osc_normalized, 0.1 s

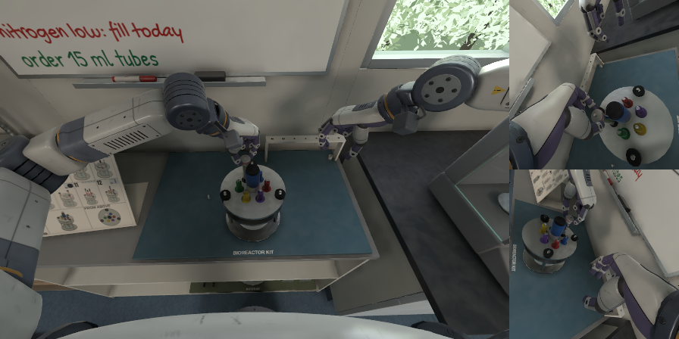R 476 -205 1096, 0 0 -100, 64 77 0, 45, tips 15 17 124, 24 77 125, 6 77 125, -10 40 66, -22 39 60. L 480 25 1062, 0 0 -100, -65 76 0, 12, tips 17 -28 124, 17 -64 125, 7 -45 63, -10 -43 55, -22 -42 51. Base. Head 0 50. Camera 127 0 1435, 64 0 -77, 0 -100 0

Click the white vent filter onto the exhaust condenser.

[0.000, 0.000, 0.000, 0.000, 0.000, 0.000, 0.06, 0.000, 0.000, 0.000, 0.000, 0.000, 0.000, 0.000, 0.000, 0.000, 0.000, 0.000, 0.000, 0.000, 0.000, 0.000, 0.000, 0.000, -0.020, 0.000, 0.000, 0.000, 1.00, 0.001, -0.013, -0.006, 0.000, 0.009, -0.006, 0.000, 0.000, 0.000, 0.000, 0.000, 0.000, 0.000, 0.000, 0.000, 0.000, 0.000, 0.000, 0.000, 0.000]
